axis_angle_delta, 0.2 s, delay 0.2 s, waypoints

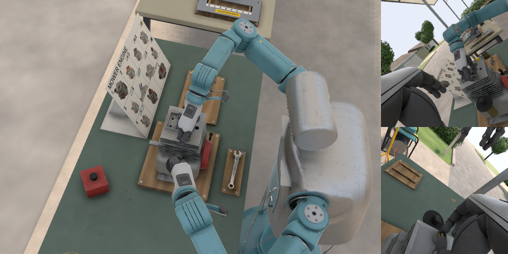R 485 -25 1001, 1 4 -100, 33 94 4, 2, tips 18 33 106, 18 57 108, 7 43 73. L 479 211 1127, 13 -32 -94, -35 87 -34, 82, tips 15 2 125, 21 -96 126, 4 -96 125. Base. Camera 459 779 2169, 1 -59 -81, -99 -14 9

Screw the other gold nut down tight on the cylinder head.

right position: 0.0 -0.3 0.0; rotation: 0.00 0.00 -1.00 27.1; gripper: 0.0; thumb: 0.2 2.0 -1.1; index: 0.4 -1.9 -1.3; middle: 0.0 0.0 -0.4
left position: 0.0 -0.1 0.0; rotation: 0.10 0.66 -0.74 0.3; thumb: 0.0 0.0 0.0; index: 0.0 0.0 0.0; middle: 0.0 -0.1 0.0
base: 0.0 0.0 0.0
